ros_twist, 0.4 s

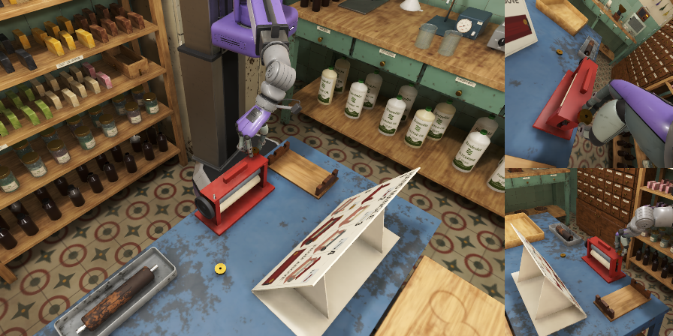R 353 -512 146, 3 4 -100, -35 -94 -4, 22, tips 15 27 121, 24 64 123, 7 63 122, -8 29 64, -17 31 56. Base. Camera 737 -1162 852, -35 60 -72, 85 53 2

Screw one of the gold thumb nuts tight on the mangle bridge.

twist: {linear: {x: -0.001, y: 0.006, z: 0.000}, angular: {x: 0.00, y: -0.01, z: -2.01}}
gripper: {position: 0.007}
thumb: {thumb_x: 0.000, thumb_y: 0.000, thumb_z: 0.000}
index: {index_x: 0.000, index_y: 0.000, index_z: 0.000}
middle: {middle_x: 0.000, middle_y: 0.000, middle_z: 0.000}
ring: {ring_x: 0.000, ring_y: 0.000, ring_z: 0.000}
little: {little_x: 0.000, little_y: 0.000, little_z: 0.000}
cmd_vel: {linear: {x: 0.000, y: 0.000}, angular: {z: 0.000}}
